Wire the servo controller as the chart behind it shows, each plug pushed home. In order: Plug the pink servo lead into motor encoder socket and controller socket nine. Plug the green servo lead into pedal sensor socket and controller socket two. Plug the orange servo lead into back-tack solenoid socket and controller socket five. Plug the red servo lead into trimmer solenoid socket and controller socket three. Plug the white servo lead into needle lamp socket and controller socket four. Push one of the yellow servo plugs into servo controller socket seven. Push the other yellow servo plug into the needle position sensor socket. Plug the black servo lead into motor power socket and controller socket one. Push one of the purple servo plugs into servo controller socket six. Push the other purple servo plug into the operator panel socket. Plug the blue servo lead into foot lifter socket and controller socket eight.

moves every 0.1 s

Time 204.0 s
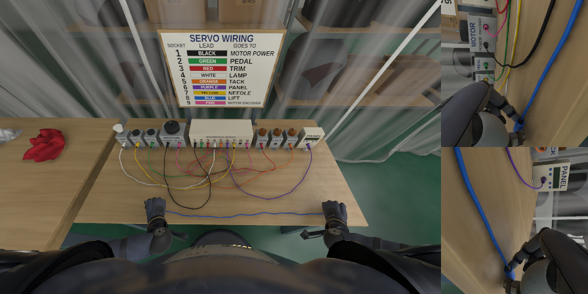C555 R621674281571571502503494600004t513533624i516560626m507543574r490540566l479539560e631579228 L421674287430571512489506401003t513466625i515440627m506456574r490460566l479461559e381610233 E500554

Rt502504500i501494500 Lt502494500i501510499
R500499499t502502500i501496499 L499500499t502495498i501508497
R500491499499498500500t502506498i501493497m500500499r500500499l500500499 L499492500500501500500t503491497i502512496m500500498r500500498l500500499
R499481501499496499500t502510497i502489496m500500497r500500497l501500497 L501481501500504500500t503486495i503515494m500500497r500500497l500500497
R494473509498492498500t501507498i501494498 L510473507500508500500t502489497i502510497m500500497r500500497
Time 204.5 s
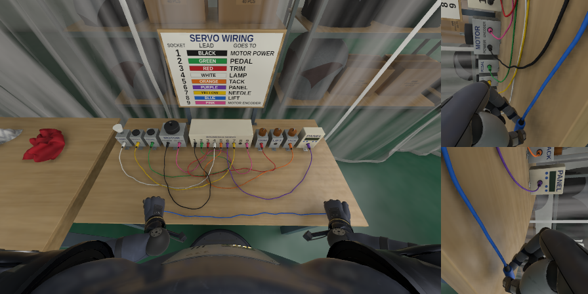C555 R620668281571570504499496600002t515533624i516557626m507543572r490540564l479539558e632575229 L422668287431571514485505401002t514466625i516443626m506456572r490460564l479461557e379608233 E500554

R489470517497488497500t500505499i500496499m500500497r500500497l501500497 L521472514500511500500t501493498i501506498m500500497r500500497l501500497
R485473525496485496500m500500497r500500497 L530474522500513500500m500500497r500500497e505506517
R482478530495483496500m500500497r500501498l500501498 L537478526500514500500t501492498m500500497l500499498e510511521
R481483531495483496500t500506498i501494498m500500497r500501498 L540483527500515500500m500500497r499499498e514513521
R480488529496483496500l500501499 L541487527500516500500e516513521
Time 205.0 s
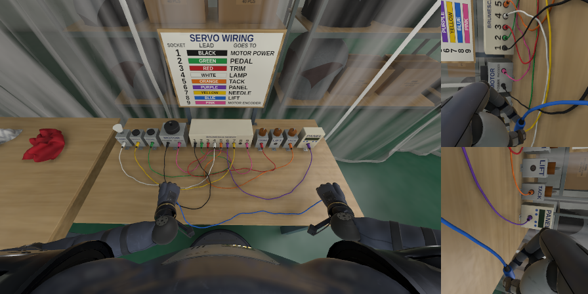C555 R611656296573566520470505595003t514533624i516558626m507544568r490541560l479540555e634566233 L441656300437571532460505409002t514466625i516442626m506456567r490460560l479460554e383611241 E500554

R480493527496483496500t501507498i501493498m500501498r499501498l500500499 L542491526500517500500r500499499e517512522
R480497527496482496500t501509498i501492498m500501498l500500498 L543496525500517500500t501491497i501509497r500499499e518511523
R480499527496482496500t501510497i501491497m500501497r500501498l500501498 L544499526500517499500t501490497i501510497m500500499l500499499
R481500527496483496500t501511497i502490496r500501498l500501498 L544500526500517499500t501489497i501511497m500500498r500499498l500499498
R481500527496483496500t501512496i502489496m500500498r500501498 L544500526500517499500t501488496i502512496m500499497r500499498
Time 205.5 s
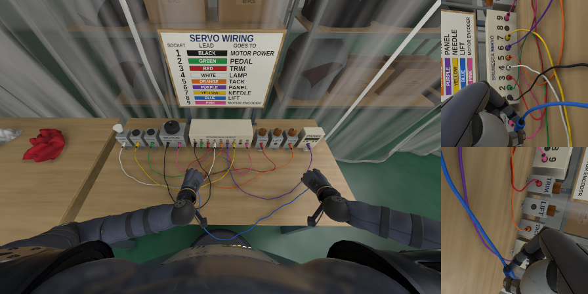C555 R600654312569562538442516580003t514534624i516557625m507545564r490542557l478542552e633572235 L465655315450571550433505426002t514466625i516442626m506456565r490458558l478459553e393618254 E500554

R480500527496482496500 L544500526500517499500t501487496i502513496r500499498l500500498
R480500527495482496500r500501499l500500499 L543500526500517499500t502486495e518501529
R481500527495483496500t501511497 L543500526500517500500t502487496i502513495r500499499e518498530
R481500528496483496500 L543500526500517500500m500500499l500499500e519497529
R480500528496482496500 L543500526500517499500e520496529
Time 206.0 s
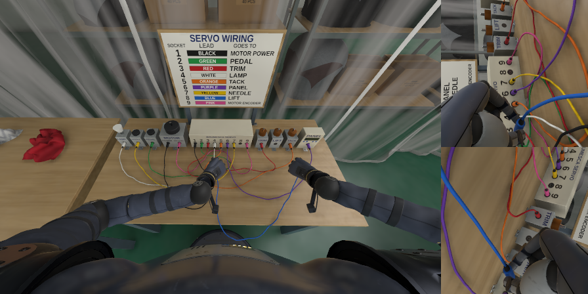C555 R589654328559561554421528555002t514534624i516557626m507545563r490543556l478542551e631579240 L490655330467570563413504450002t514466624i516443626m506455563r490457556l478458551e405619269 E500554

R480500528495482496500 L543500526500516499500e520494529
R481500528495483496500 L543500526500516499500
R481502528496483496500 L542502528499517499500
R482506528496482496500 L540506529499518499500
R485513530495482496500 L536514530500518499500
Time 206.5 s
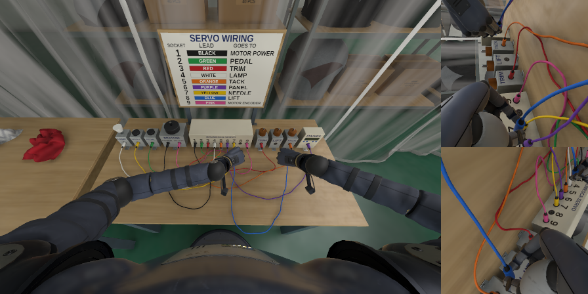C555 R578657344544562565411538524002t514534624i516557626m507545563r490543556l478542551e627584252 L514656345489570570402505480002t514466624i516443626m506455563r490457556l478458551e418614285 E500554

R487519531495483496500 L532521531500517499500
R489521529496485496500 L525522530499515499500
R492519526497487497500 L518520527499512499500
R495511522498492499500 L510513523500507499500
R498504517 L503505517500503500500
